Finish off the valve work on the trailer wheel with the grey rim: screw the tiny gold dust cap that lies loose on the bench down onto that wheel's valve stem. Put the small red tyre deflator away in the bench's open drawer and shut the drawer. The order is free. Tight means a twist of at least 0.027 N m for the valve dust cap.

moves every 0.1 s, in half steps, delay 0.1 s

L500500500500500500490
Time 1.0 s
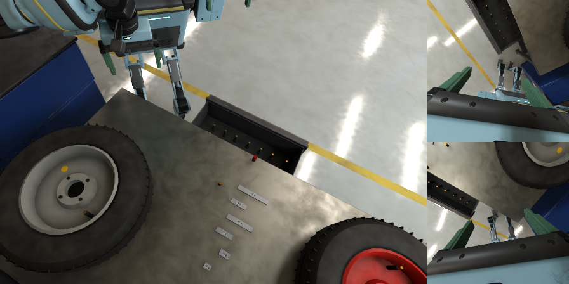C561 R458624370500600500405500470110e386597381 L519605421499600500404499471110e557574484

L509520483494504500500
L522550458486508501481
L531572440482510503500
L535578435482512503490
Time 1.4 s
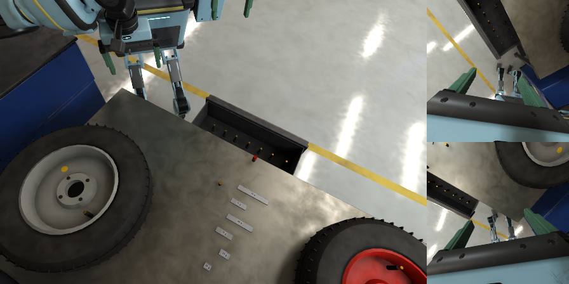C561 R458624370500600500405500470110e386597381 L522612415499600493403497474090e559576483

L533578434480514502500
L531574436478514502490
L533574436478512500500
L533576436480512500490
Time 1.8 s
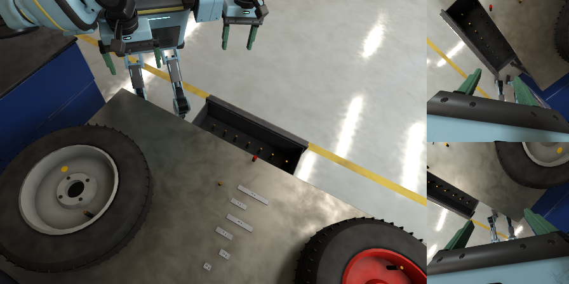C561 R458624370500600500405500470110e386597381 L529629401496598479401492485070e566584480

L533576436480512500500
L533574436478512500490
L533574436478510498500
L533574436478510498490
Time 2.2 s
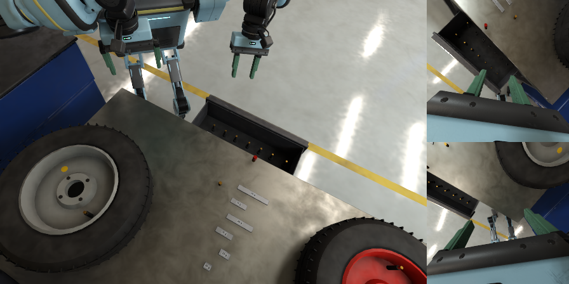C561 R458624370500600500405500470110e386597381 L536645387493594465401491495050e572592476

L533574436478512498500e520546478
L533574436478512498500
L533574436478510498500
L533572436478510498500
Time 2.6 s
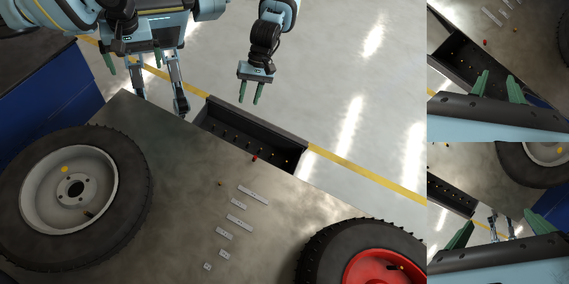C561 R458624370500600500405500470110e386597381 L543661373491587452400492504040e575601471

L535572437478510496500
L535574435478510496500
L533574436478510496500
L533574436478510496500
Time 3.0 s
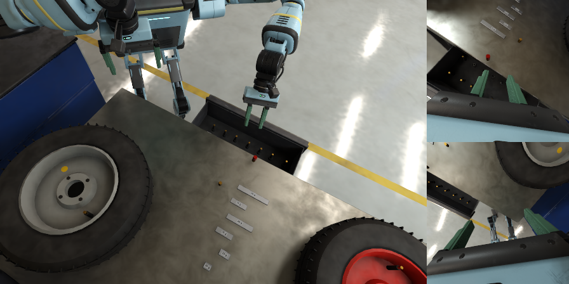C561 R458624370500600500405500470110e386597381 L550677359489579440401495513040e577609464

L530562446480508496500
L523546460484506497500
L514526475
hold
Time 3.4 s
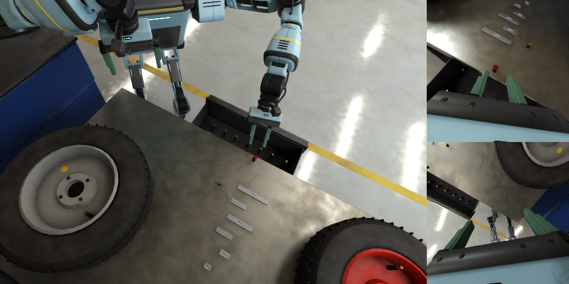C561 R458624370500600500405500470110e386597381 L555689349487571431402500519040e577618457

L502500498498500500500
hold
hold
L499508492
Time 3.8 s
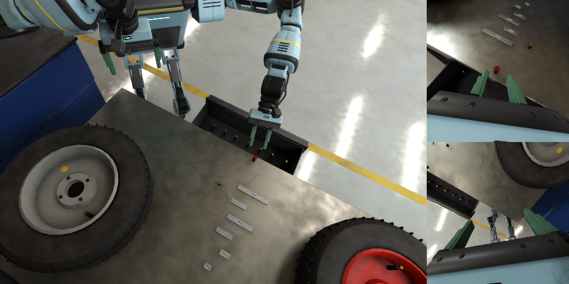C561 R458624370500600500405500470110e386597381 L556689348487571431402500519040e577619456

L498520480
L496530474
L496532472
L498532474
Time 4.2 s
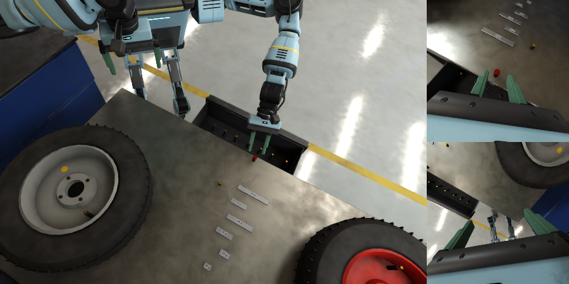C561 R458624370500600500405500470110e386597381 L555694344487571431402500519040e575621452

L498530474
L498522480
L499510490
L500502498
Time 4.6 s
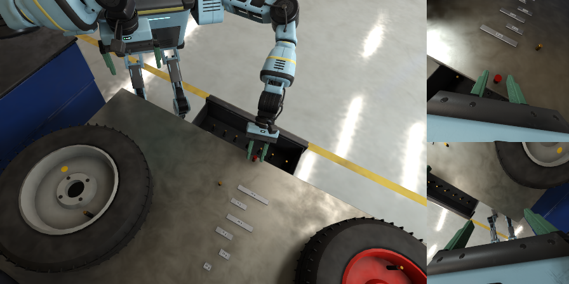C561 R458624370500600500405500470110e386597381 L555699339487571431402500519040e572626446

L500500500500500500471
hold
hold
hold
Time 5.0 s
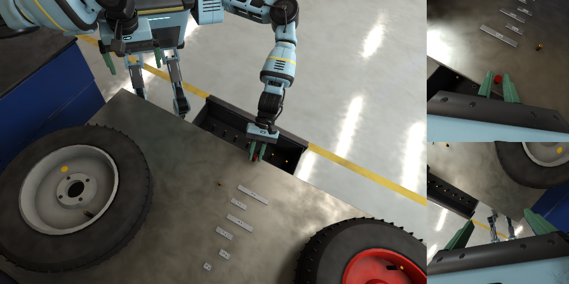C561 R458624370500600500405500470110e386597381 L555699339487571431402500519016e572626446

hold
L502484506
L503460512
L503452512
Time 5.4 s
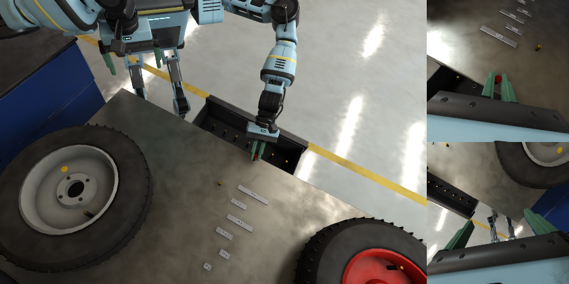C561 R458624370500600500405500470110e386597381 L555697340487571431402500519014e573625446

L501466508
L500486504
hold
hold
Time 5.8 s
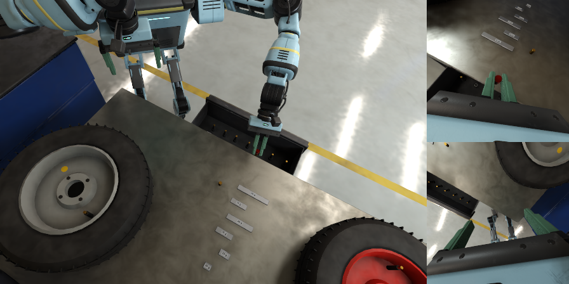C561 R458624370500600500405500470110e386597381 L555691341487571431402500519014e574622450

L500500506504500498500
L496506530521506490500
L489510555540514481500
L486512569550518480500
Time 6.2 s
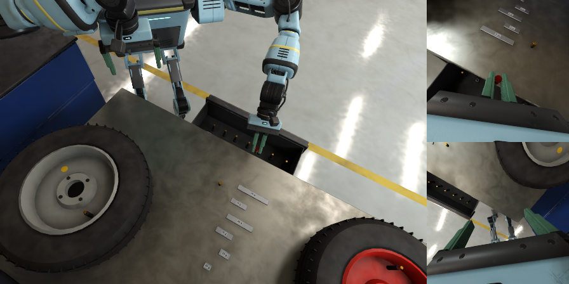C561 R458624370500600500405500470110e386597381 L555692346488578439402503522014e574620450

L486512573554520480500
L486510575556522482500
L488512571555522484500e480494472
L489530561549518488500e484514471
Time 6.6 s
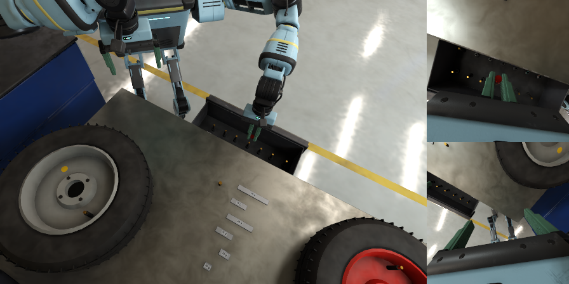C561 R458624370500600500405500470110e386597381 L552694361494596474408505538014e571615447

L490556547539514491500e486530469
L494576526522510496500e488540469
L495586508
L498588500
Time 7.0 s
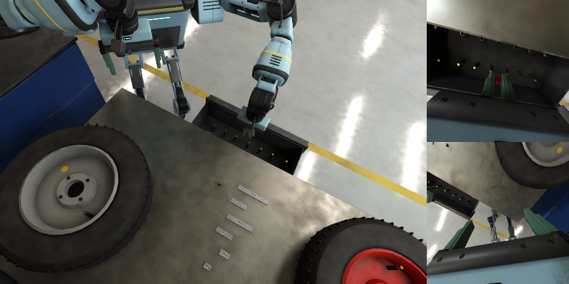C561 R458625370500600500405500470110e386597381 L550707369498600498412499547014e567620440

L498588498
L498590498
L498586496
L498580498
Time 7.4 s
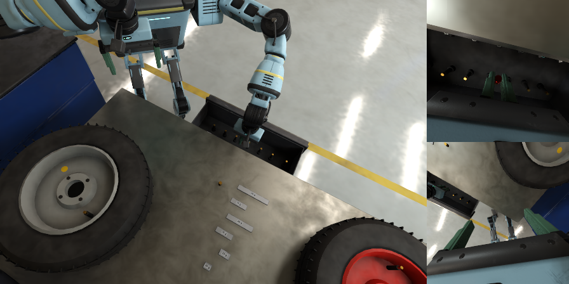C561 R458624370500600500405500470110e386597381 L549726369498600498412499547014e565631435

L498572498e491554491
L500556500e498552502
L500540500498500498516e500540504
L500520500
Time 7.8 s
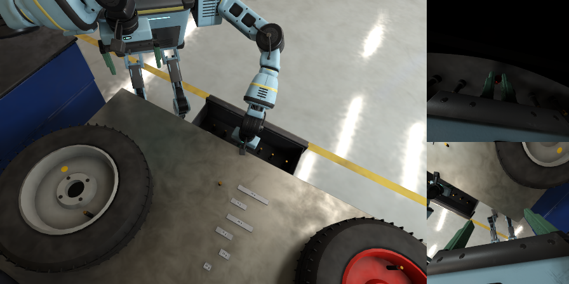C561 R458624370500600500405500470110e386597381 L549740368498600497412500547014e563642433

L500508502500500500500
hold
hold
hold
L502464500
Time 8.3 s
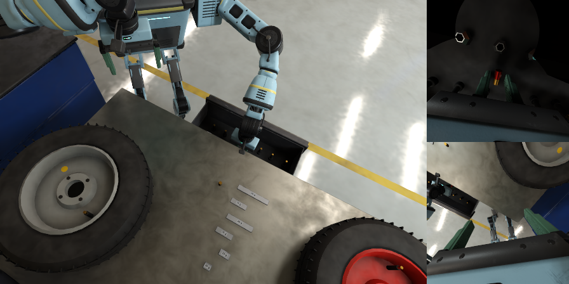C561 R458624370500600500405500470110e386597381 L549742368498600497412500547030e563645433

L504428502
L504410504
L503412508
L504412506
